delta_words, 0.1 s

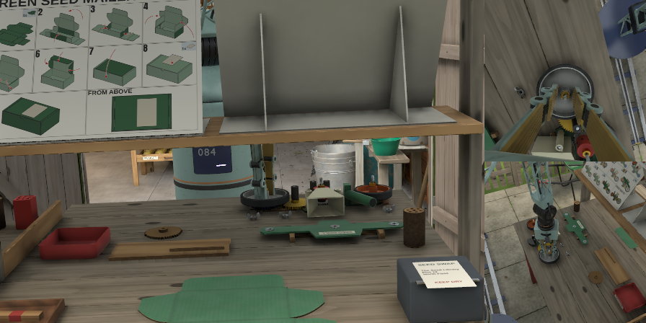R 34 458 1828, 0 100 0, 48 0 88, 34. Camera 1363, -1 21 98, 100 5 0

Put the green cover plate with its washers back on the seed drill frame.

R up 2
